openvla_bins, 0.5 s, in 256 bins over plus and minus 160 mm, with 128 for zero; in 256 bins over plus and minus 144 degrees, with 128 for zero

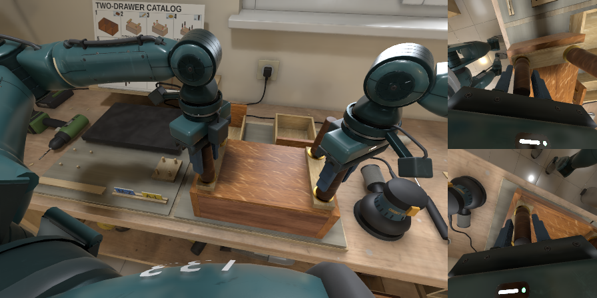R 210 58 400, -1 71 71, -90 31 -31, 39. L -37 23 432, 0 71 70, 59 -57 58, 39. Base. Head 26 45. Camera 538, 0 -71 -71

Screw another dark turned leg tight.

128 128 128 128 123 123 91 128 128 128 128 123 123 91 128 128 128 128 128
